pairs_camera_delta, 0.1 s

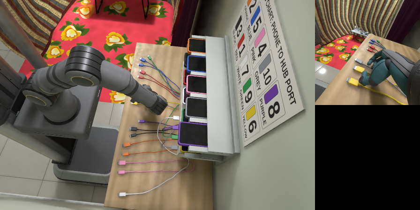R -88 -44 932, -53 29 80, 20 -87 44, 13, tips 14 22 90, 14 57 91, 6 37 62. Base. Camera 832, 4 -46 -89

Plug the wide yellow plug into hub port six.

position x=-10 y=+1 z=+14 rotation rx=+0.0 ry=-0.2 rz=-0.3 grip=-4 thumb thumb_x=+0 thumb_y=+5 thumb_z=-1 index index_x=+1 index_y=-5 index_z=-1 middle middle_x=+0 middle_y=+0 middle_z=-1 | base forward=+0 left=+0 turn_left=+0.0
